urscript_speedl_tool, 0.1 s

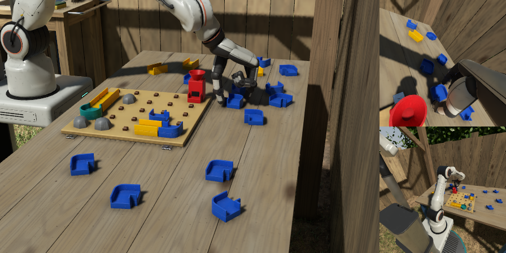R 129 514 1340, 0 100 0, 93 0 37, 40, tips 21 24 176, 22 109 178, 9 62 105, -14 57 94, -30 55 84. Base. Camera 545, 0 42 91, 100 1 0

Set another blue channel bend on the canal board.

speedl(in_tool([0.000, 0.000, 0.000, 0.00, 0.00, 0.00]), a=5)
rq_move(186)
set_thumb([-0.001, 0.029, 0.000])
set_index([0.000, -0.032, 0.000])
set_middle([0.000, 0.000, 0.000])
set_ring([0.000, 0.000, 0.000])
set_little([0.000, 0.000, 0.000])
set_base([0.000, 0.000, 0.00])
